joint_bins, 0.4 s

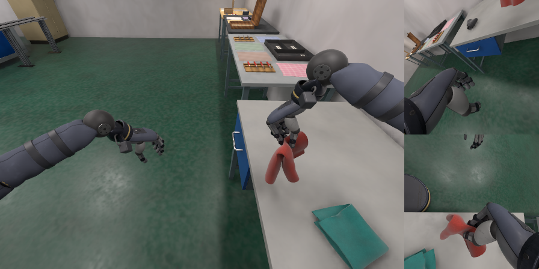R joints 89 52 -75 99 93 -91 -7, 503 -244 1023, -24 -34 -91, 52 75 -41, 5, tips 17 28 126, 22 48 125, 3 48 126, -13 47 122, -28 49 110. L joints 62 52 -65 102 76 -58 -3, 556 180 907, 0 -1 -100, -67 74 -1, 42, tips 15 -18 124, 21 -75 126, 4 -75 126, -13 -76 122, -27 -78 109. Torso joints 670. Base. Head 0 42. Camera 134 0 1388, 74 0 -67, 0 -100 0

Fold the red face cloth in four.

128 128 128 128 128 128 128 0 128 128 128 128 128 128 128 128 128 128 128 128 128 128 128 128 128 128 128 128 128 128 112 128 128 128 128 128 128 128 128 128 128 128 128 128 128 128 128 141 129 170 128 128
